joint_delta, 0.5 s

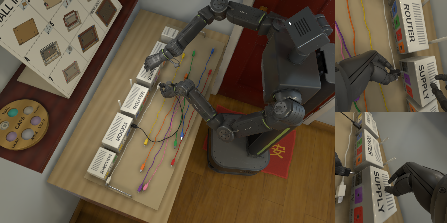R joints 85 31 -108 79 -141 29 -133, 683 -111 124, 34 -7 -94, 80 55 25, 3, tips 12 28 105, 13 50 105, 5 37 62, -8 33 55, -18 33 50. L joints 33 4 -40 85 14 -71 143, 604 -42 79, 49 -77 -40, -27 -58 77, 2, tips 13 -30 104, 14 -50 105, 6 -38 52, -9 -36 47, -18 -35 43. Torso joints 765. Base. Camera 548 708 1397, 1 -41 -91, -100 -8 3

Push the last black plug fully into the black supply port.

R464472499443478462497501t501499500i500500500m500500499r500500500l501500500 L512473526395544564505498t503475489i505525488m500500500r500500500l500500500 T499 B500500500
